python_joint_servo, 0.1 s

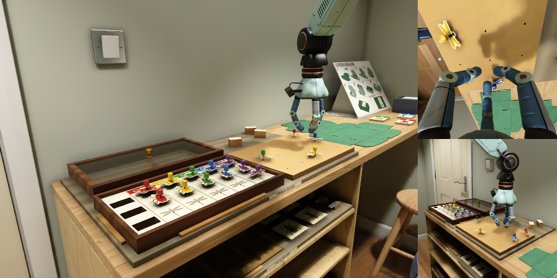R joints 28 21 102 6 49 9, 415 -222 86, -1 0 -100, 77 -64 -1, 26, tips 0 -21 146, 18 10 147, -18 10 147. Torso joints 247. Base. Camera -35 561 291, 74 -62 -27, -65 -76 -3
arm.servo_j([0.482, 0.372, 1.780, 0.098, 0.858, 0.156])
arm.gripper.move(0.026)
arm.move_thumb(0.000, -0.021, 0.146)
arm.move_index(0.018, 0.010, 0.147)
arm.move_middle(-0.018, 0.010, 0.147)
torso.move(0.247)
base.move(0.000, 0.000, 0.000)

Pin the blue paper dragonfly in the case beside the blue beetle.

arm.servo_j([0.542, 0.431, 1.687, 0.101, 0.895, 0.214])
arm.move_index(0.019, 0.011, 0.147)
